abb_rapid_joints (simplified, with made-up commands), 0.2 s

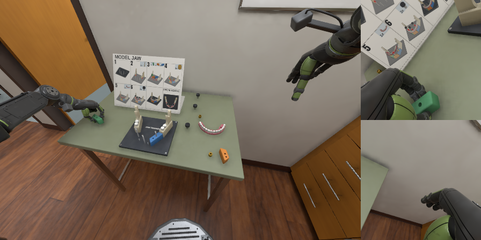R joints 122 69 -86 110 -104 104 -116, 440 -372 1156, 1 -1 -100, 87 -50 1, 96, tips 15 -12 123, 21 106 124, 4 106 125, -13 107 122, -28 104 102. L joints 87 51 -97 48 124 -56 -53, 614 419 888, -1 0 -100, -79 62 0, 18, tips 15 -30 124, 24 -63 125, 6 -62 125, -10 -42 57, -22 -41 51. Torso joints 383. Base. Head -3 44. Camera 105 -3 1356, 72 -3 -70, -5 -100 0
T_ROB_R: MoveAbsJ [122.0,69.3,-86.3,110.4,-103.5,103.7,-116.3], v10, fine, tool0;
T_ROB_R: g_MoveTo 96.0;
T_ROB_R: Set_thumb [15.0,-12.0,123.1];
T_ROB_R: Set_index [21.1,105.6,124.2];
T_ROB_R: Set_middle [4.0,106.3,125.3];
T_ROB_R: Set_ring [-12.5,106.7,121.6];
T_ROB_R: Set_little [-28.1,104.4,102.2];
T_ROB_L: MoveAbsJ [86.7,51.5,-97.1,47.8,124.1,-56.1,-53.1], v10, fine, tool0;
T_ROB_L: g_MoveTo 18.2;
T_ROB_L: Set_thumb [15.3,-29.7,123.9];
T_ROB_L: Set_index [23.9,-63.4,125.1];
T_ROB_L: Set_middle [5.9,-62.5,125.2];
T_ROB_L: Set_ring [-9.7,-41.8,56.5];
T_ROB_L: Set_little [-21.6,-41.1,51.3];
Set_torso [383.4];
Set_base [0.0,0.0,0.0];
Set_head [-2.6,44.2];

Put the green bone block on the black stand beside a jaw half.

T_ROB_R: MoveAbsJ [122.1,69.4,-86.3,110.5,-103.5,103.8,-116.3], v10, fine, tool0;
T_ROB_L: MoveAbsJ [90.3,57.2,-99.4,58.6,119.1,-52.6,-42.3], v300, fine, tool0;
T_ROB_L: g_MoveTo 3.5;
T_ROB_L: Set_thumb [17.6,-53.2,115.3];
T_ROB_L: Set_index [21.6,-51.2,120.7];
T_ROB_L: Set_middle [5.4,-49.6,119.5];
T_ROB_L: Set_ring [-10.6,-42.5,55.8];
T_ROB_L: Set_little [-21.2,-41.0,51.4];
Set_base [0.0,-0.1,0.0];
